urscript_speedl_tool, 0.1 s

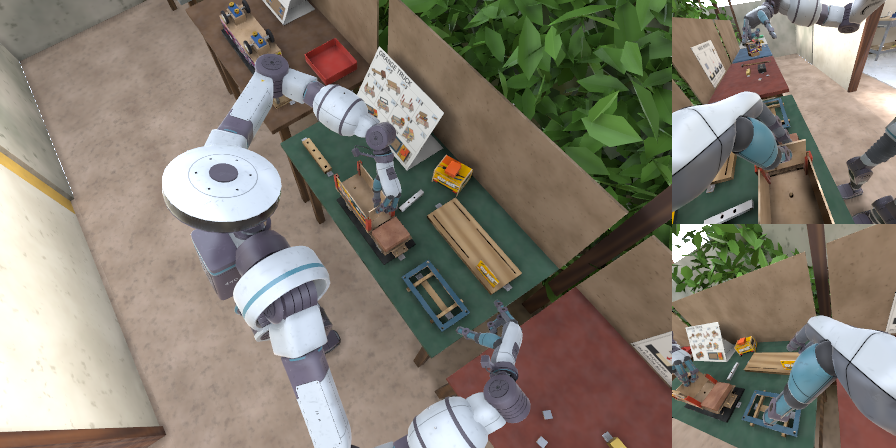R 301 1244 258, -41 65 64, 84 0 54, 79, tips 21 -10 153, 22 125 154, 8 54 93. L 33 1367 682, -29 91 -29, -59 7 81, 0, tips 21 -48 153, 31 -66 155, 5 -68 154. Base. Camera 1574, -8 91 41, 100 9 0

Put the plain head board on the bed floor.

speedl(in_tool([0.000, 0.000, 0.000, 0.00, 0.00, 0.00]), a=5) # right
rq_move(84) # right
set_thumb([0.000, 0.000, 0.000]) # right
set_index([0.000, 0.000, 0.000]) # right
set_middle([0.000, 0.000, 0.000]) # right
speedl(in_tool([-0.024, 0.004, 0.068, 0.00, 0.00, 0.00]), a=5) # left
rq_move(255) # left
set_thumb([0.000, 0.000, 0.000]) # left
set_index([0.000, 0.000, 0.000]) # left
set_middle([0.000, 0.000, 0.000]) # left
set_base([0.000, 0.000, 0.00])
